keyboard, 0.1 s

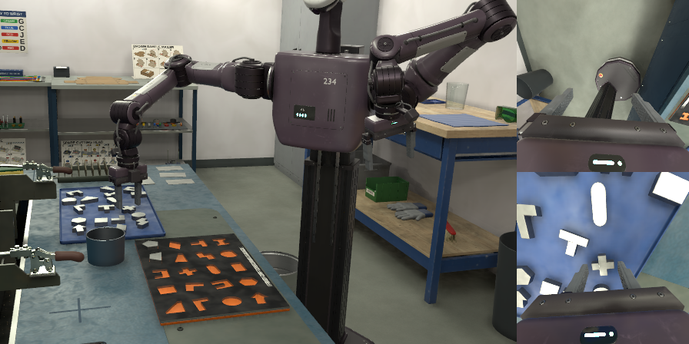R -378 587 1769, 0 100 1, 72 0 69, 54. L 349 340 1468, 17 96 21, -91 23 -34, 110. Base. Camera 621, 1 26 97, 100 -4 0

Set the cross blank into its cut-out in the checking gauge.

R> f3
